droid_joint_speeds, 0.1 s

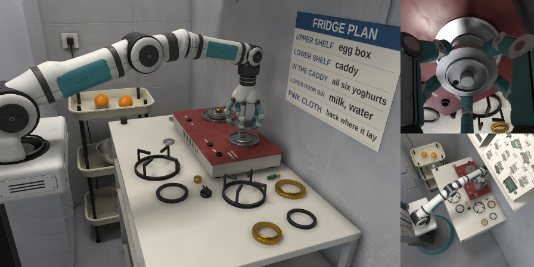R joints -15 67 35 0 78 106, 782 192 144, 0 0 -100, -1 -100 0, 73, tips 0 -44 146, 41 -13 146, 26 36 146, -27 37 146, -43 -14 146. Torso joints 697. Base. Camera 239 -820 626, 31 85 -42, 94 -33 2

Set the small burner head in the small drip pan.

[0.00, 0.04, 0.02, 0.00, -0.06, 0.00, 0.63, 0.000, 0.000, 0.000, 0.000, 0.000, 0.000, 0.000, 0.000, 0.000, 0.000, 0.000, 0.000, 0.000, 0.000, 0.000, 0.000, 0.000, 0.000, 0.00]
